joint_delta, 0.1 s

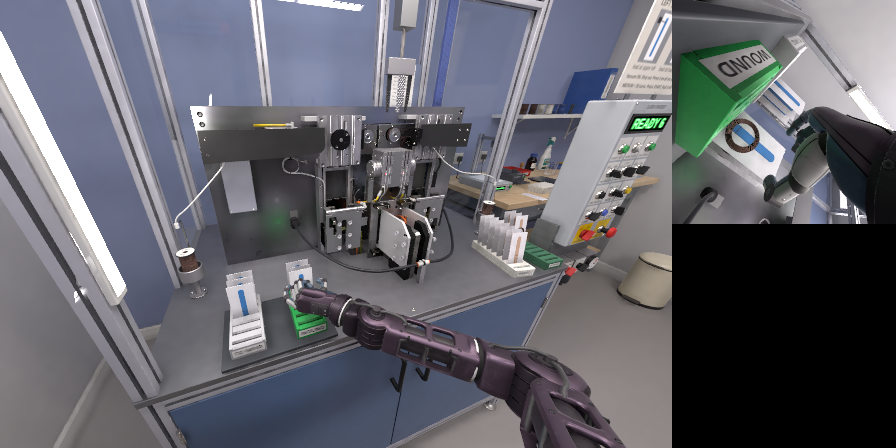R joints 46 53 -59 110 -20 -13 -7, 594 -116 116, 100 0 4, 0 100 0, 40, tips 13 3 97, 13 76 98, 5 36 63, -8 34 55, -17 33 50. Torso joints 624. Base. Head -20 26. Camera 137 -34 497, 85 -31 -44, -34 -94 0

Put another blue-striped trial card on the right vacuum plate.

R522505474510521485498491t501509499i501491499m500500499l500500499 B500500500
